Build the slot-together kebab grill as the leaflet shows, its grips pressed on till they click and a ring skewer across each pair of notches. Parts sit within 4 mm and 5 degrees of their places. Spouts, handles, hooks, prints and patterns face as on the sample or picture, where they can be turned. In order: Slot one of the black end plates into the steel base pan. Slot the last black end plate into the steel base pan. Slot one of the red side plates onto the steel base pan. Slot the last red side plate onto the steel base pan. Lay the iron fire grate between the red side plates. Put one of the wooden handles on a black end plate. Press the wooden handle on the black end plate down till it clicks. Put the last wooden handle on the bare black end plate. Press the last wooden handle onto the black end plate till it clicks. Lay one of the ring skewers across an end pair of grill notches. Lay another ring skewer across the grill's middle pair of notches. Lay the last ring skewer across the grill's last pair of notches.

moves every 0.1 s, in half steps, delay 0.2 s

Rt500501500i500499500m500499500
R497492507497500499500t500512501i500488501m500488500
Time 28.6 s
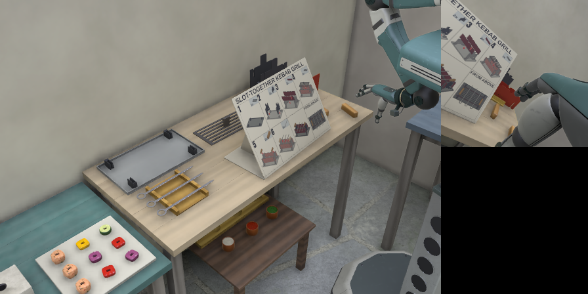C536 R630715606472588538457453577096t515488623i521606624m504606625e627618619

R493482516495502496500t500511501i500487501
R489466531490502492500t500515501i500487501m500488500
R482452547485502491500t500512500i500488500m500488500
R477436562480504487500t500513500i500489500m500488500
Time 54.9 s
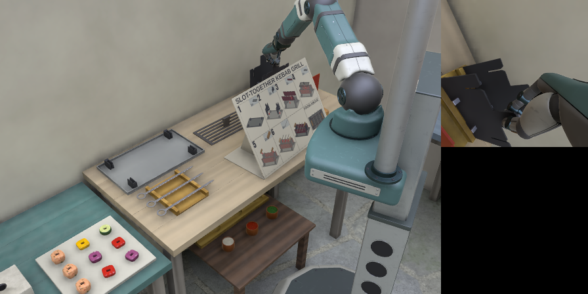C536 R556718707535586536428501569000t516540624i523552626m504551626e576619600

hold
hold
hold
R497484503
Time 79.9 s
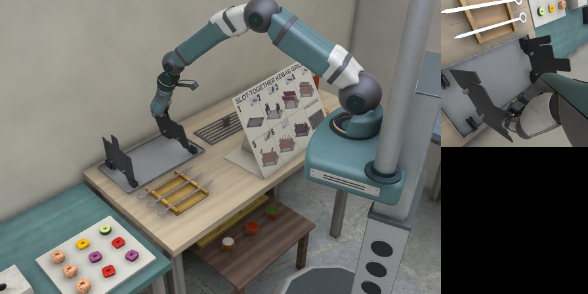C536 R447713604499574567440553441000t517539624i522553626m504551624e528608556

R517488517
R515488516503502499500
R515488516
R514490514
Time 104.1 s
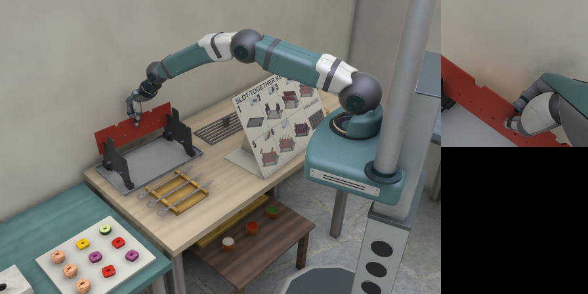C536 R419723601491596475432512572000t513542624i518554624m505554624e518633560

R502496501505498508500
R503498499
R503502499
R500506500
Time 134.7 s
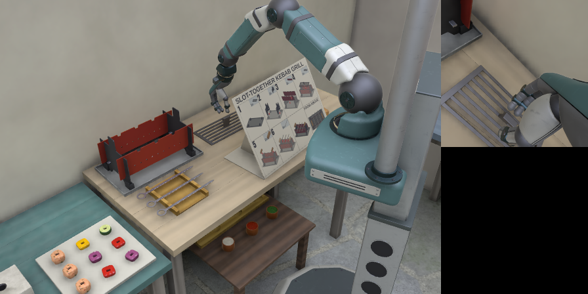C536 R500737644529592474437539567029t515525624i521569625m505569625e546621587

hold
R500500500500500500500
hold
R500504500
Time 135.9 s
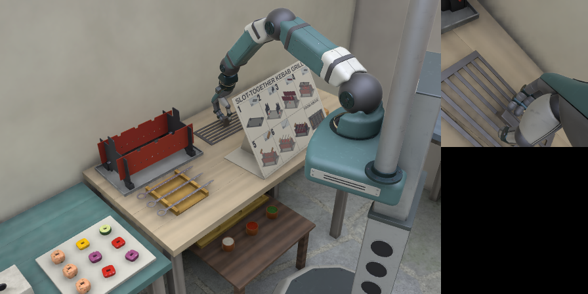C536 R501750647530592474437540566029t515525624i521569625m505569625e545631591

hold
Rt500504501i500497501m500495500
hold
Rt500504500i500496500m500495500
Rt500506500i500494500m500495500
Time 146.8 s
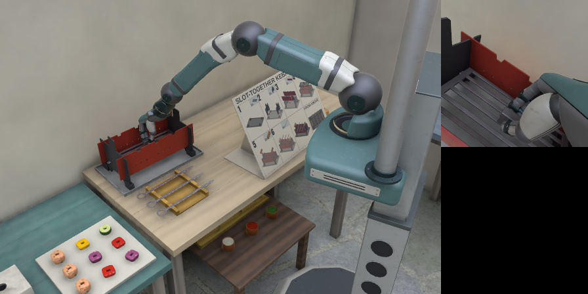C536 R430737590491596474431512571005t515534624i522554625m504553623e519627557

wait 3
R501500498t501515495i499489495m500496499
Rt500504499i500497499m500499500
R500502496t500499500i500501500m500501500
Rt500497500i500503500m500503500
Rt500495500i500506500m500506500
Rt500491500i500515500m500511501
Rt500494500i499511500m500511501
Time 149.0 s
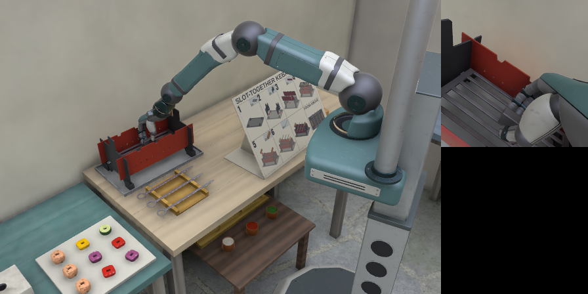C536 R430736589491596474431512571026t515526624i521568626m504567625e519626557

R503464499
R501486498
hold
hold
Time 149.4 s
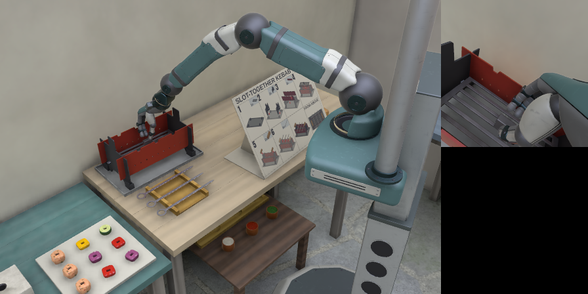C536 R430728589491596474431512571026t515526624i521568626m504567625e521620556

hold
hold
R499502502
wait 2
R500496500
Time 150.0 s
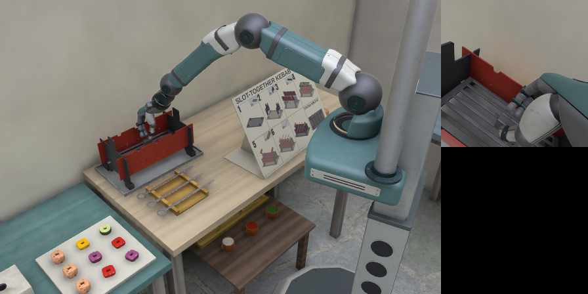C536 R430729589491596474431513571026t515526624i521568626m504567625e521621556

R502482501
R506466507
R516446519498504499500
R531432533498510499500
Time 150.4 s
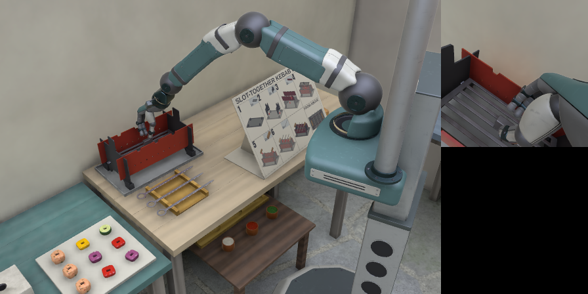C536 R431725590491596474431512571026t515526624i521568626m504567625e522618556

R551428553496516499500
R566430569496520499500t500494500i500505500m500506500
R579438580496524499500t500493500i500507500m500508500
R588448584496524499500t500493500
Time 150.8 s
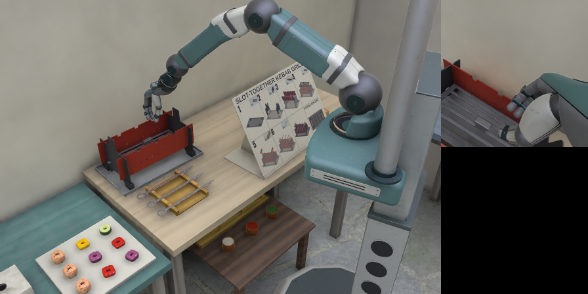C536 R440711600488596473439514578028t515525624i521568626m504568625e530607558

R594456586496526499500
R598462586494528498500
R603468585494528498500
R606470582496528499500
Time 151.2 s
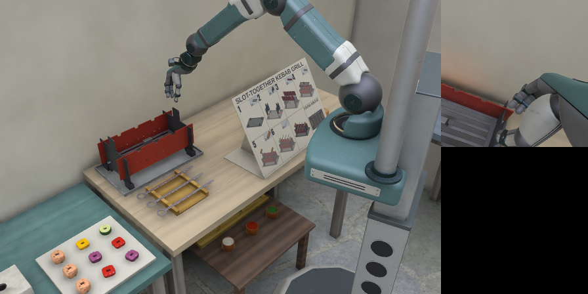C536 R459701617483595473455517588041t515519624i521575626m504575625e542598563

R607474578496528499500
R610476577496530499500
R613480574494530500500
R617482571496530499500
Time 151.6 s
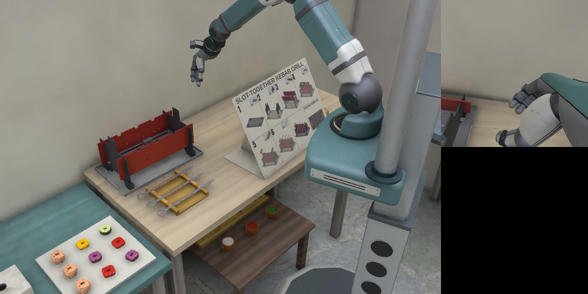C536 R483695635477594474477521595041t515519624i521575626m504575625e553592567

R620484568496528499500
R621486564496530499500
R623486560496530500500
R624486557496530500500
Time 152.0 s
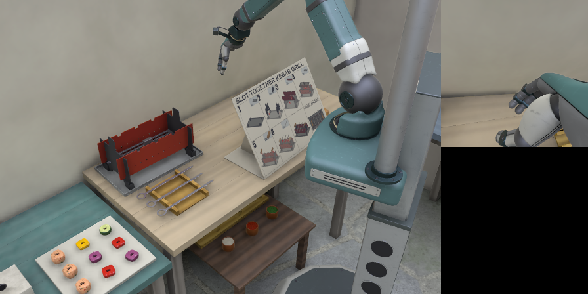C536 R504692647472593476495524597041t515519624i521575626m504575625e564588570

R627486554496530500500
R629488548496530500500
R631488544496530500500
R630486540496528500500
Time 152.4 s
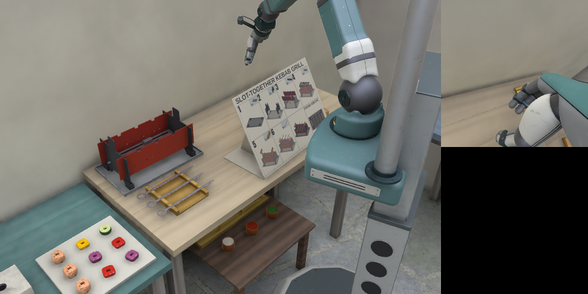C536 R533689659466592480519527594041t515519624i521575626m504575625e574586571

R632486536496528499500
R635488533497530501500
R634488529497530501500
R636488525496528500500
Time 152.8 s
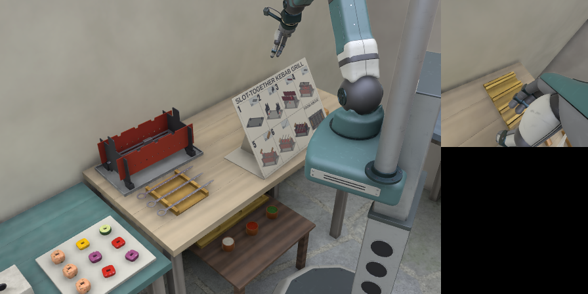C536 R556686666462591485536529588041t515519624i521575626m504575625e583584572

R635492522496528500500
R632504519497528501500
R617540513497524501500
R595578508498520499500
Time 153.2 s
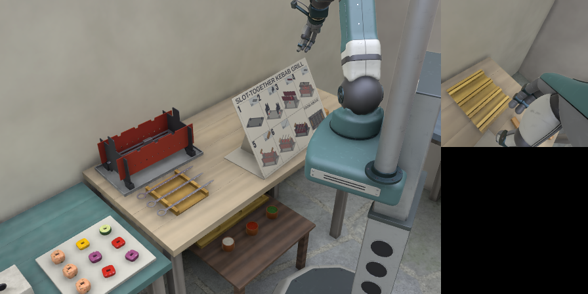C536 R583685670459591491554532578041t515519624i521575626m504575625e592585574

R569604504500514500500
R548610503500508500500
R532614499500506500500
R522614499500504500500
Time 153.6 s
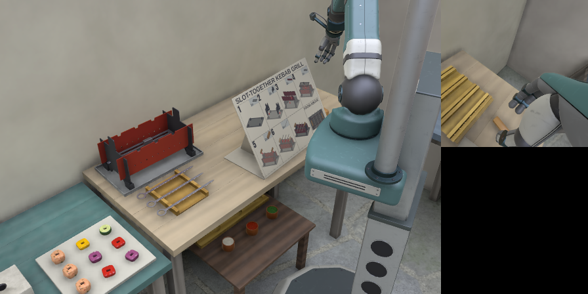C536 R598704672458591494562533571041t515519624i521575626m504575625e598592583

R515614499
R513612500500502500500
R508600501
R504584500
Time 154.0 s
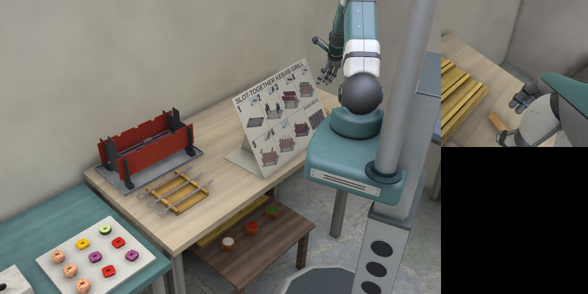C536 R602728672458591495563534570041t515519624i521575626m504575625e601605594

R503562499
R503544499
R503522499
hold
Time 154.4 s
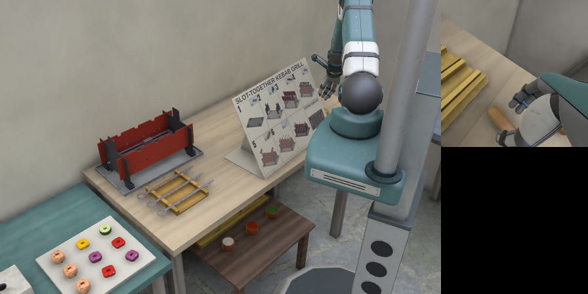C536 R602742672458591495564534570041t515519624i521575626m504575625e602615599

hold
hold
R501512498
R501526496502502501500
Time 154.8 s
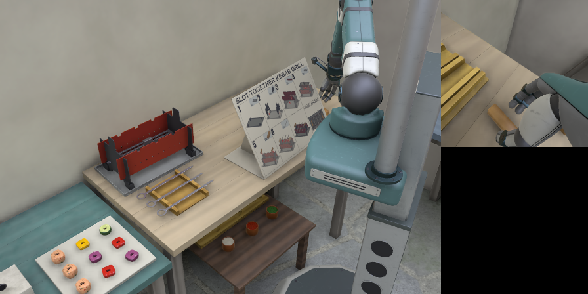C536 R602743672458591495564533570041t515519624i521575626m504575625e602616600

R501536496
R501538498
R500536500
R501528498
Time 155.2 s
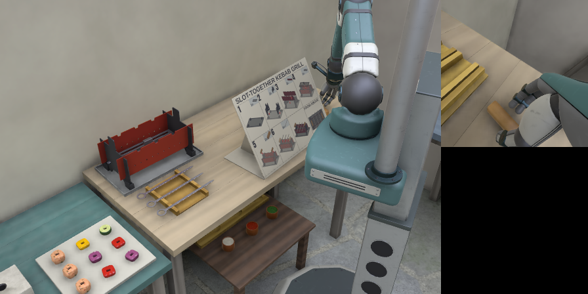C536 R603750671458591496564533569041t515519624i521575626m504575625e603620602

R500516500
hold
hold
Rt500506500i500494500m500496501
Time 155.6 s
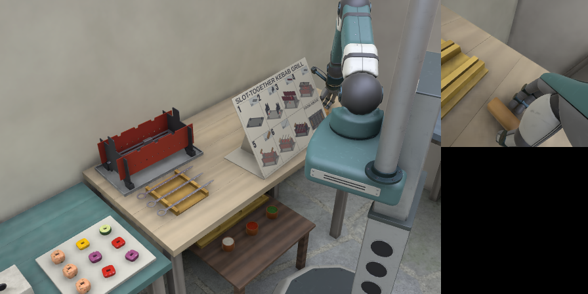C536 R603753672458591496564533569040t515519624i521575626m504573625e603623603

R499502497
Ri500494500m500496501
Rt500504500i500494500m500495500
Rt500504500i500494500m500495500
Ri500494500m500495500
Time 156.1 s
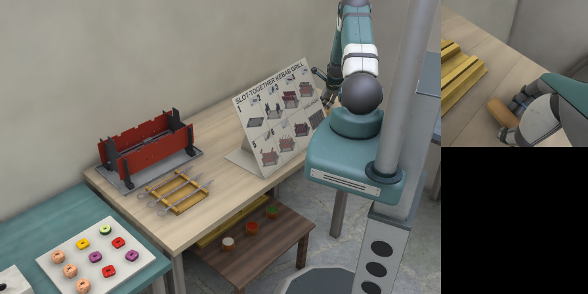C536 R603753671458591496564533569030t515524624i521569626m504569625e603623603

Rt500504500m500495500
Rt500499500i500500499m500495500
Rm500495500
Rt500502499i500497499m500500499
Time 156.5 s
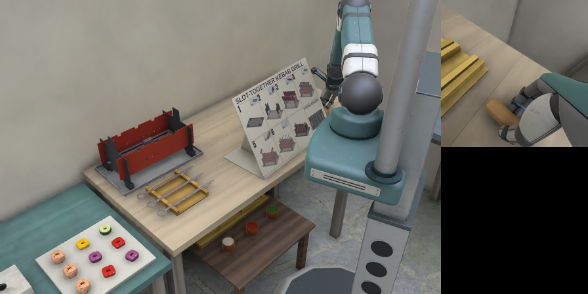C536 R603754671458591496564533569022t515527624i521564626m504563625e603623603

Rt501508498i500494499m500500499
Rt501510498i500493499
Rt500508499i500495499m500498499
Rt500506499
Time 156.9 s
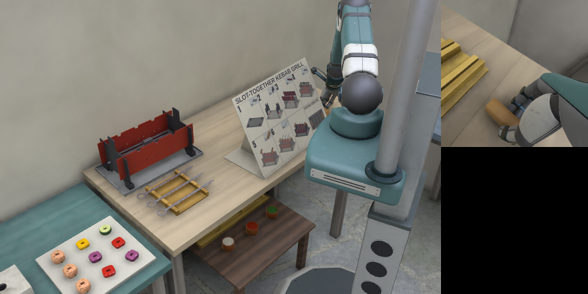C536 R603753671458591496564533569020t515528624i521562625m504562625e603623603

hold
hold
R500482500
R497462501
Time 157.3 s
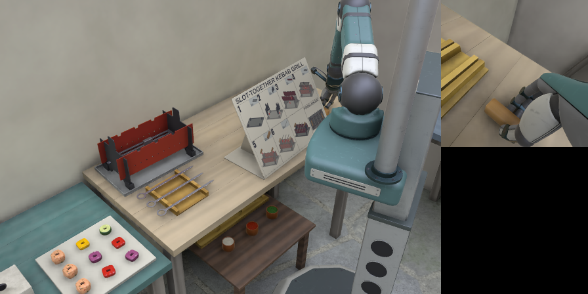C536 R603753671458591496564533569019t515528624i521562625m504561625e603623603

R492438504
R485420505
R470402512499498502500
R452394521499498504500
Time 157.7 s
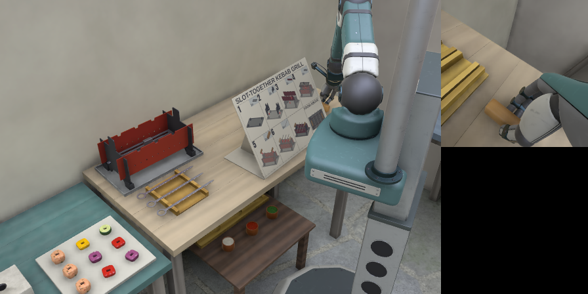C536 R602744672457590496564533569019t515528624i521562625m504562625e602614599

R430398527499498504500
R414408532498498506500
R400420533498498506500
R389432534498496506500
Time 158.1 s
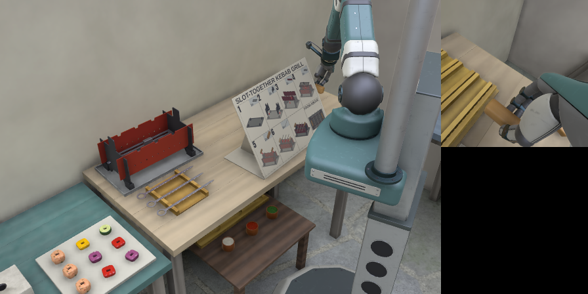C536 R590723676455589495562535570019t515528624i521562625m504562625e595604593

R382444531497496508500
R375454526497498508500
R371464520497498508500
R369470513497496508500
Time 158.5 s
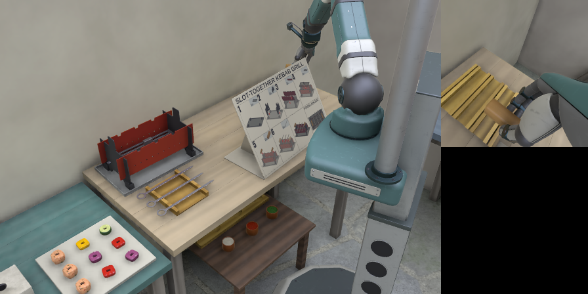C536 R568709683451587493559539571019t515528624i521562625m504562625e585603592

R366478504497496508500
R365484495497496508500
R367488485497496508500
R369494475495496507500
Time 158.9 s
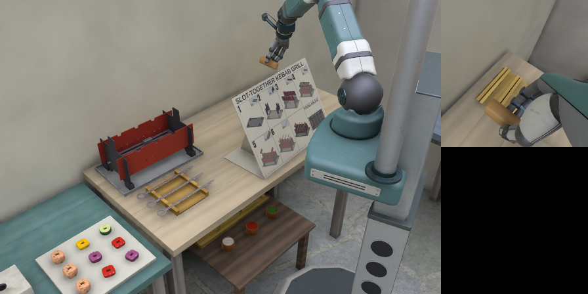C536 R540704685447584489555544571019t515528624i521562625m504562625e573606592

R372498461495496507500
R375502452496496505500
R382506439496496505500
R385506430496496505500
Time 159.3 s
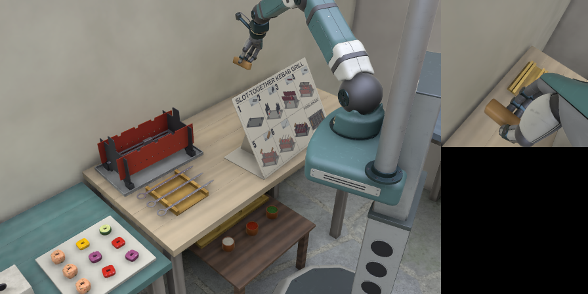C536 R514702679444582485551548571019t515528624i521562625m504562625e562609590

R393506420496496505500
R400508414494498504500
R407508406494498504500
R412508399494496504500t502506499i500494499
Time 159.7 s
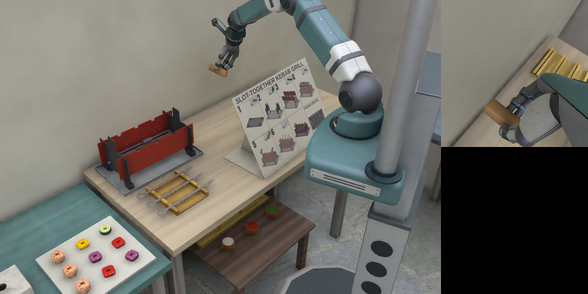C536 R491704663442579481547552571019t515528624i521562625m504562625e552608583

R418506393494496504500
R423506390494496504500
R430506389494498504500
R438504392495498502500
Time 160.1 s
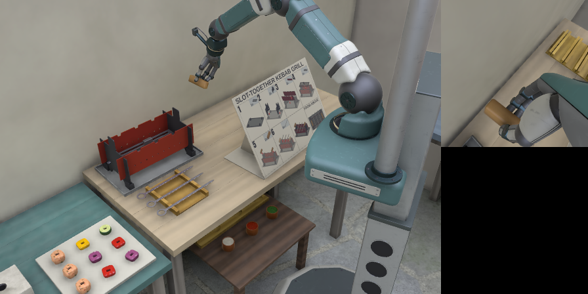C536 R473705642440576477544556570019t515528624i522562626m504561625e545605574

R449504402495498502500
R460504419496498500500
R473504441496498500500
R481502459
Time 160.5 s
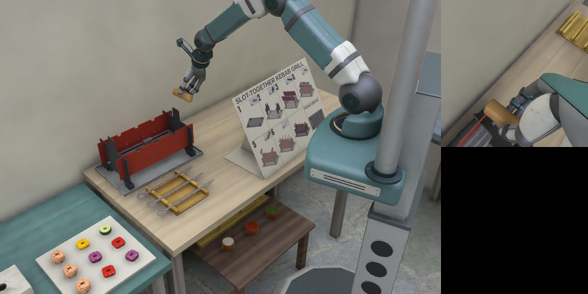C536 R460707619439574472542560568019t515528624i522562626m504561625e540602566

R489500477
R496500492
hold
R500500500
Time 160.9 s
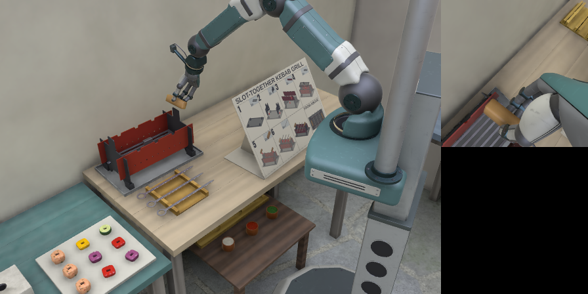C536 R458707614439574471541561568019t515528624i522562626m504561625e539601564

Rt501505499i499495498m500499500
R500502500497506501500t501504499
R502506501496512500500i499496498
R502510501494516500500t500504499i500496499
R501510503494516500500i500497499m501500500
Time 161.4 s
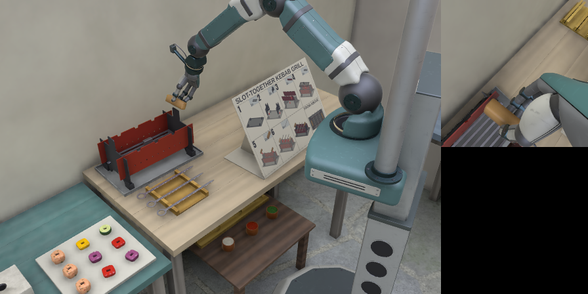C536 R458707614438573472543562566019t515527624i521562625m504561625e539601564

R501510503t500503499
R502510501
R502510501500502500500t501503500m499500500
R500510500
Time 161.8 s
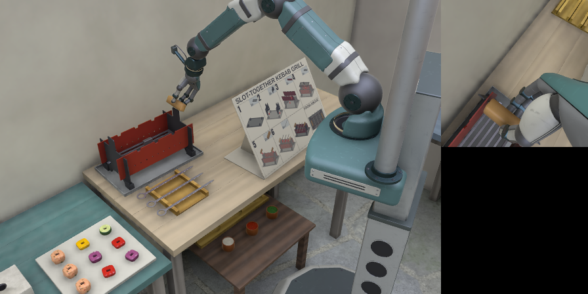C536 R458709614436572475549564560020t515527624i521562625m505562625e538603564

R500512500
R500510500
R499508497
R497504497
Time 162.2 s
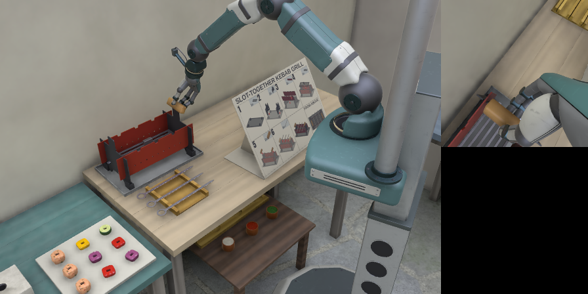C536 R458712614435572476549564559020t515527625i521562625m504562625e537604565

R495502496
R495502496500500500500
hold
hold
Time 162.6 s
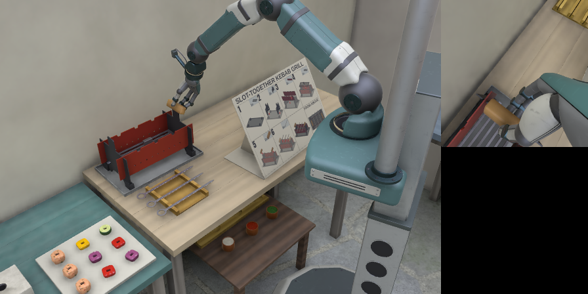C536 R457712613435572476549564559020t515527625i521561625m504562625e537604565

hold
R499502497t500502500i500499500
R497504497t499500500i500500501
R497504497t500498500i500502500m500502500
R497504497t500495500i500504500m500505500
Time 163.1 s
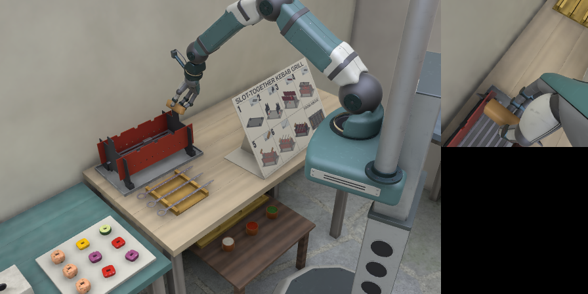C536 R457713613435572476549564559020t516527625i521562626m504562625e536604565

R497504497t500492500i500509499m500510500
R499504497t500496500i500510500
R500504500i500506500
R502504501
